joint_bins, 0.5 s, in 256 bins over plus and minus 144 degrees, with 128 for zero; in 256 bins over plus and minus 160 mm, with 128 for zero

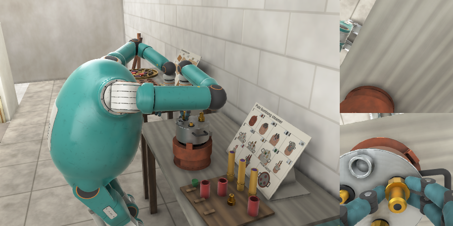R joints 98 27 -63 105 85 -100 13, 380 45 233, 0 0 -100, 12 99 0, 22, tips 0 -20 145, 12 19 146, -12 18 146. L joints 97 84 -84 133 -91 76 101, 362 245 191, 0 2 -100, 87 50 1, 126, tips 0 95 132, 12 -93 134, -12 -93 134. Torso joints 444. Base. Camera -86 -1190 769, 28 89 -37, 95 -30 -2

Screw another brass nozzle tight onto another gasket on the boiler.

126 127 130 128 127 126 171 14 128 128 128 128 128 128 128 128 128 128 128 128 128 128 128 128 255 128 128 128 128 128 128 128 128 128 128 128 128 128
